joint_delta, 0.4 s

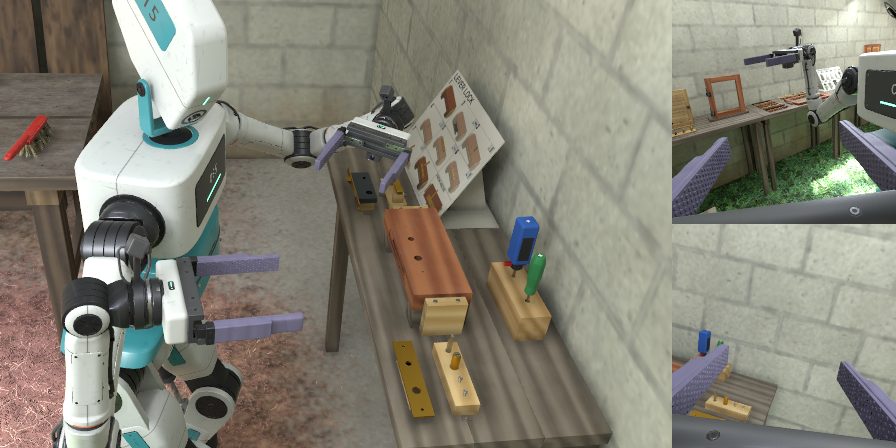R joints 8 48 71 133 -78 87 -4, 354 -387 1260, 91 41 -7, 41 -91 6, 128. L joints 49 37 -21 96 -45 85 -48, 406 81 1177, -28 -96 -7, -96 28 5, 128. Torso joints 347. Base. Camera 484 -1158 1944, -7 81 -58, 99 13 7

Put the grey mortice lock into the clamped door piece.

R500500501501500500500500 L501499500499500501500500 B500500627
